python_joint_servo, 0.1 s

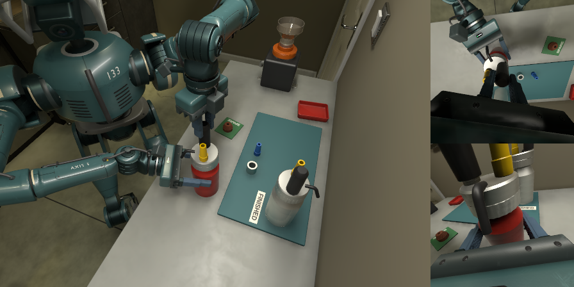R joints 93 12 -104 106 2 -29 -86, 447 201 939, 43 88 -23, 90 -44 0, 74. L joints 142 39 -116 92 -51 99 70, 428 207 1087, 0 -1 -100, -40 92 -1, 28. Torso joints 269. Base. Camera 791 58 1502, -57 28 -77, 44 90 0
right.servo_j([1.622, 0.209, -1.807, 1.849, 0.041, -0.503, -1.508])
right.gripper.move(0.074)
left.servo_j([2.474, 0.683, -2.027, 1.600, -0.897, 1.721, 1.222])
left.gripper.move(0.028)
torso.move(0.269)
base.move(0.000, 0.000, 0.000)

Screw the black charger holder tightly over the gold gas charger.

right.servo_j([1.624, 0.206, -1.812, 1.846, 0.046, -0.502, -1.510])
right.gripper.move(0.063)
left.servo_j([2.413, 0.705, -1.936, 1.598, -0.940, 1.767, 0.738])
left.gripper.move(0.016)
